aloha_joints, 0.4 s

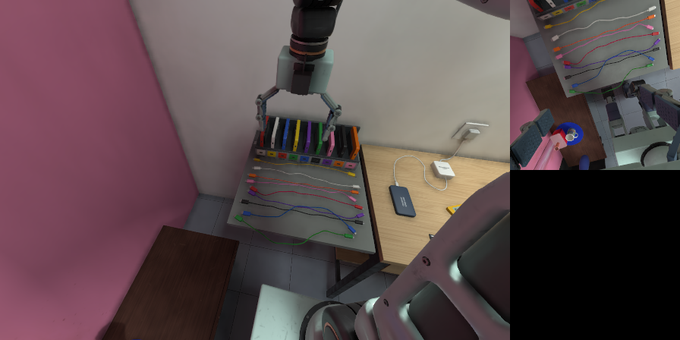R joints -22 3 2 99 0 78 24, 401 161 375, 0 0 -100, 0 -100 0, 138. Torso joints 324. Base. Camera -5 154 696, 63 16 -76, 24 -97 0
[-0.380, 0.060, 0.031, 1.723, -0.002, 1.359, 0.411, 1.00, 0.324, 0.000, 0.000, 0.000]

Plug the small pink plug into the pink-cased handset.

[-0.378, 0.063, 0.026, 1.728, -0.010, 1.353, 0.432, 0.71, 0.323, 0.000, 0.000, 0.000]
